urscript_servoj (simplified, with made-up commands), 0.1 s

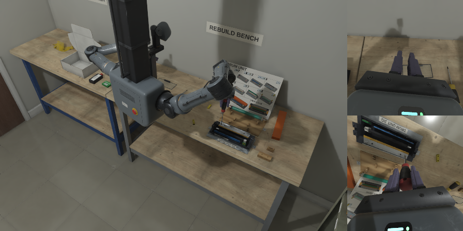R joints -6 131 17 126 -68 37 101, 362 -370 214, 0 0 -100, -66 75 0, 31. L joints 35 90 -20 136 -64 -24 -50, 484 380 193, 77 0 -64, 0 -100 0, 18. Torso joints 348. Base. Camera -793 -1054 1316, 53 52 -67, 69 -73 -2
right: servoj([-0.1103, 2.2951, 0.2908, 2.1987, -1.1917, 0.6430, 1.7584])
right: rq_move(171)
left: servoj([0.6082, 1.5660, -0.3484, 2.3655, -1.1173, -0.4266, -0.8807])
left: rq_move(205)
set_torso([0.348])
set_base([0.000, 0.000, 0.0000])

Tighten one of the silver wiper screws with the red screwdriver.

right: servoj([-0.0984, 2.3255, 0.2603, 2.1987, -1.1524, 0.6533, 1.2844])
right: rq_move(196)
set_base([0.000, 0.000, -0.0001])
